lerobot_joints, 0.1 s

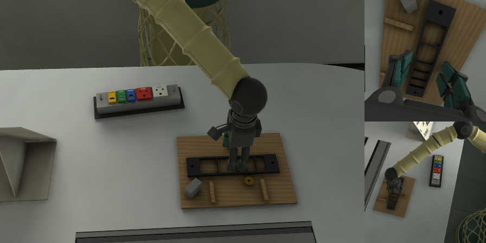R joints 118 19 39 73 131 64 135, 919 -164 71, 1 0 -100, -97 23 -1, 64. Torso joints 779. Base. Camera 1429 -488 969, -58 20 -79, 29 96 2
{"j1.pos": 118.1, "j2.pos": 19.2, "j3.pos": 39.1, "j4.pos": 72.6, "j5.pos": 131.2, "j6.pos": 64.4, "j7.pos": 134.7, "grip.pos": 57, "t1.pos": 778.6, "forward.pos": 0.0, "left.pos": 0.0, "turn_left.pos": 0.0}

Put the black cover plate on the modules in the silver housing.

{"j1.pos": 118.3, "j2.pos": 19.5, "j3.pos": 39.0, "j4.pos": 72.9, "j5.pos": 131.2, "j6.pos": 64.4, "j7.pos": 134.6, "grip.pos": 57, "t1.pos": 778.6, "forward.pos": -0.1, "left.pos": 0.0, "turn_left.pos": 0.0}
